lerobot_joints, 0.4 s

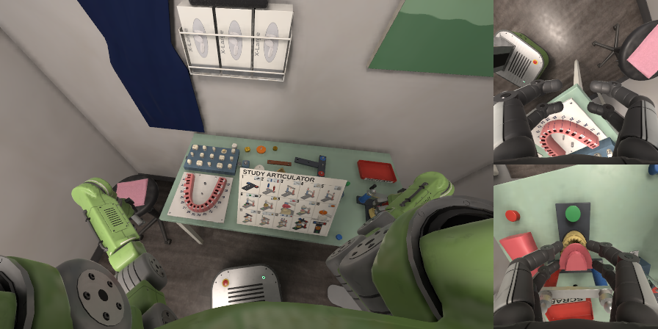R joints 64 16 35 37 35 -108 -95, 303 -650 895, 0 1 -100, 41 91 1, 33, tips 18 -26 145, 18 24 145, -18 34 147, -18 -35 147. L joints 36 -21 62 57 138 122 -41, 392 423 927, 0 0 -100, 80 60 0, 37, tips 18 26 130, 18 -26 131, -18 -26 130, -18 26 130. Torso joints 842. Base. Head -7 56. Camera 104 -11 1677, 56 -7 -83, -12 -99 0
{"right_j1.pos": 63.9, "right_j2.pos": 16.0, "right_j3.pos": 35.4, "right_j4.pos": 37.4, "right_j5.pos": 34.8, "right_j6.pos": -108.4, "right_j7.pos": -94.8, "right_grip.pos": 27, "right_thumb_x.pos": 18.3, "right_thumb_y.pos": -26.0, "right_thumb_z.pos": 145.2, "right_index_x.pos": 18.4, "right_index_y.pos": 23.5, "right_index_z.pos": 145.2, "right_middle_x.pos": -18.4, "right_middle_y.pos": 34.0, "right_middle_z.pos": 146.9, "right_ring_x.pos": -18.4, "right_ring_y.pos": -34.6, "right_ring_z.pos": 146.7, "left_j1.pos": 36.1, "left_j2.pos": -21.2, "left_j3.pos": 62.4, "left_j4.pos": 57.3, "left_j5.pos": 137.9, "left_j6.pos": 121.9, "left_j7.pos": -41.0, "left_grip.pos": 29, "left_thumb_x.pos": 18.2, "left_thumb_y.pos": 26.4, "left_thumb_z.pos": 130.2, "left_index_x.pos": 18.4, "left_index_y.pos": -26.2, "left_index_z.pos": 130.5, "left_middle_x.pos": -18.4, "left_middle_y.pos": -25.8, "left_middle_z.pos": 130.3, "left_ring_x.pos": -18.4, "left_ring_y.pos": 25.7, "left_ring_z.pos": 130.4, "t1.pos": 842.1, "forward.pos": 0.0, "left.pos": 0.0, "turn_left.pos": 0.0, "pan.pos": -6.9, "tilt.pos": 55.7}

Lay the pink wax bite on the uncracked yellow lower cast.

{"right_j1.pos": 64.1, "right_j2.pos": 16.8, "right_j3.pos": 33.8, "right_j4.pos": 37.1, "right_j5.pos": 33.5, "right_j6.pos": -106.2, "right_j7.pos": -96.3, "right_grip.pos": 26, "right_thumb_x.pos": 18.2, "right_thumb_y.pos": -25.7, "right_thumb_z.pos": 145.2, "right_index_x.pos": 18.4, "right_index_y.pos": 23.2, "right_index_z.pos": 145.2, "right_middle_x.pos": -18.4, "right_middle_y.pos": 23.3, "right_middle_z.pos": 145.2, "right_ring_x.pos": -18.4, "right_ring_y.pos": -24.1, "right_ring_z.pos": 145.1, "left_j1.pos": 36.1, "left_j2.pos": -21.2, "left_j3.pos": 62.4, "left_j4.pos": 57.3, "left_j5.pos": 137.9, "left_j6.pos": 121.9, "left_j7.pos": -40.9, "left_grip.pos": 29, "left_thumb_x.pos": 18.2, "left_thumb_y.pos": 25.6, "left_thumb_z.pos": 129.4, "left_index_x.pos": 18.4, "left_index_y.pos": -25.7, "left_index_z.pos": 129.9, "left_middle_x.pos": -18.4, "left_middle_y.pos": -25.3, "left_middle_z.pos": 130.0, "left_ring_x.pos": -18.4, "left_ring_y.pos": 25.9, "left_ring_z.pos": 130.4, "t1.pos": 842.2, "forward.pos": -0.1, "left.pos": 0.1, "turn_left.pos": 0.0, "pan.pos": -6.8, "tilt.pos": 55.7}
